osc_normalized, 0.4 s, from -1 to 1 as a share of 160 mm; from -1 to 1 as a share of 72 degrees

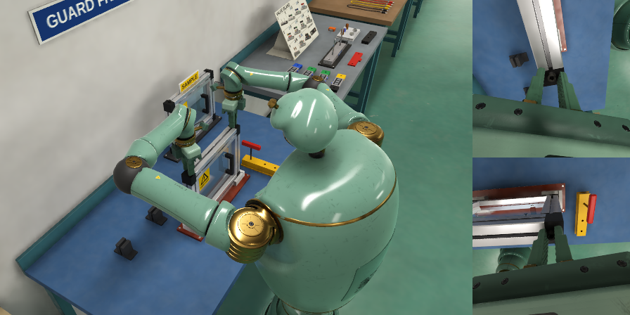R 566 -197 305, 0 2 -100, 43 -90 -2, 12. L 480 90 307, 1 -1 -100, -99 15 -1, 22. Base. Camera -330 645 1201, 54 -52 -66, -70 -72 -1

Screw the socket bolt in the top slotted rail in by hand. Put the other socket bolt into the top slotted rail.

[0.000, 0.000, 0.000, -0.001, -0.002, -0.001, 0.50, 0.001, 0.001, -0.002, 0.000, 0.000, 0.000, 1.00, 0.000, 0.000, 0.000]
